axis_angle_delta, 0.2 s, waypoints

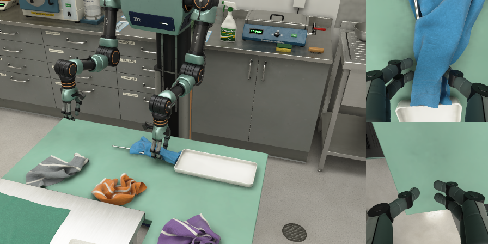R 481 -229 937, 0 0 -100, 100 0 0, 22, tips 0 -21 145, 12 19 146, -12 19 147. L 497 223 877, 0 0 -100, -100 3 0, 44, tips 0 33 146, 12 -30 147, -12 -27 147. Base. Camera 1655 821 1884, -77 -33 -55, -40 92 1

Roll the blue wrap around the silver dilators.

right position: 0.0 0.0 0.0; gripper: 2.2; thumb: 0.0 0.0 0.0; index: 0.0 0.0 0.0; middle: 0.0 0.0 0.0
left position: 0.0 0.0 0.0; rotation: 0.95 -0.29 0.06 0.1; gripper: 5.4; thumb: 0.0 0.4 0.0; index: 0.0 -0.3 0.0; middle: 0.0 -0.7 0.0
base: 0.0 0.0 0.0
